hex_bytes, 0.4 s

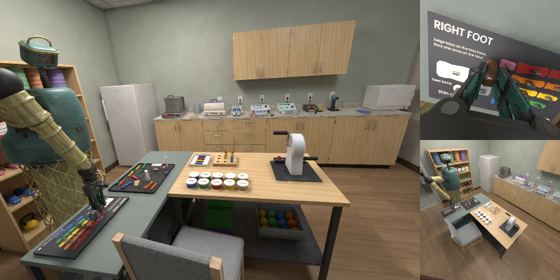R -682 649 835, 0 100 0, -16 0 -99, 25. Base. Camera 712, -2 33 94, 100 6 0

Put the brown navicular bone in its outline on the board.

800800800800800800AEB800800800
